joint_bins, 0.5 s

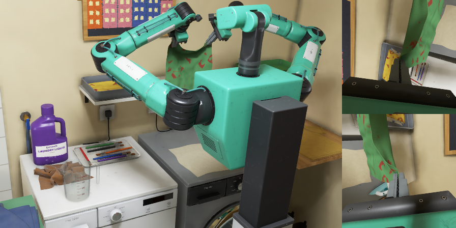R joints 121 52 -88 113 88 -78 -29, 591 -200 588, 63 18 -76, 77 0 64, 2. L joints 103 20 -66 105 69 -99 -14, 589 -6 590, 65 -17 -75, -76 1 -66, 2. Torso joints 791. Base. Camera -997 898 991, 80 -46 -38, -48 -88 5

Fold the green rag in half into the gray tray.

128 128 128 128 128 128 128 9 127 133 130 131 129 128 126 0 128 128 128 128
